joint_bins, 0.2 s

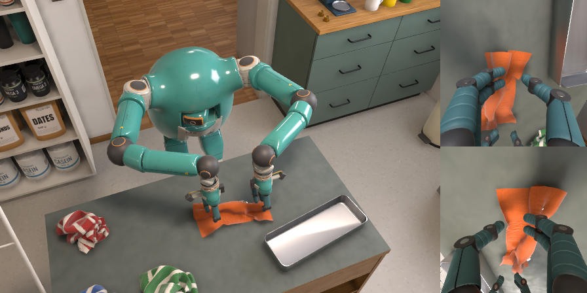R joints 117 49 -72 82 92 -92 -122, 592 -89 931, 11 1 -99, -99 -3 -11, 31, tips 0 -24 145, 12 24 146, -12 24 146. L joints 122 48 -81 77 -84 87 56, 608 86 931, 12 0 -99, 99 -1 12, 27, tips 0 22 145, 12 -22 147, -12 -22 146. Torso joints 383. Base. Camera 1274 -280 2101, -62 20 -76, 32 95 -1

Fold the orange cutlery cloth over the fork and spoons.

127 110 127 84 135 120 95 56 128 129 128 128 127 128 128 127 128 124 106 127 77 137 139 93 32 128 125 127 128 130 127 128 131 127 128 128 128 128
